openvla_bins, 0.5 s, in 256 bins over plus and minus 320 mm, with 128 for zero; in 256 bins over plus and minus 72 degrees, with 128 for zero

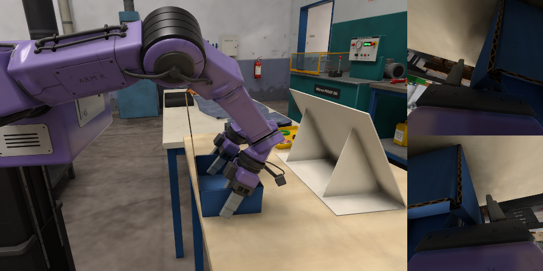R 55 184 673, -45 86 23, 7 29 -95, 50. L 25 105 892, -57 76 32, 9 45 -89, 50. Base. Camera 413, -4 -95 -31

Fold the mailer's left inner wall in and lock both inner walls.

125 127 126 116 126 139 135 128 132 129 128 128 128 137 128 128 128
